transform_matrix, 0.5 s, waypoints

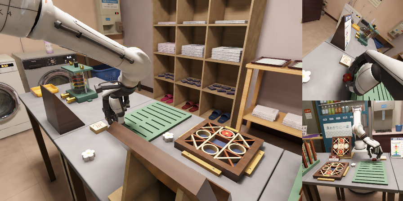R 569 215 49, 0 1 -100, 15 99 1, 41, tips 21 35 177, 33 98 178, 9 98 178, -14 57 94, -30 55 85. Base. Camera 237 -324 416, 64 65 -40, 71 -71 -2
matrix: -0.988 0.155 0.002 0.569 0.155 0.988 0.006 0.215 -0.002 0.006 -1.000 0.049; gripper: 0.041; thumb: 0.021 0.035 0.177; index: 0.033 0.098 0.178; middle: 0.009 0.098 0.178; ring: -0.014 0.057 0.094; little: -0.030 0.055 0.085
base: 0.000 0.000 0.000

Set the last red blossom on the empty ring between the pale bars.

matrix: -0.988 0.154 0.002 0.569 0.154 0.988 0.005 0.215 -0.001 0.006 -1.000 0.029; gripper: 0.031; thumb: 0.021 0.041 0.177; index: 0.033 0.094 0.178; middle: 0.009 0.093 0.178; ring: -0.014 0.058 0.094
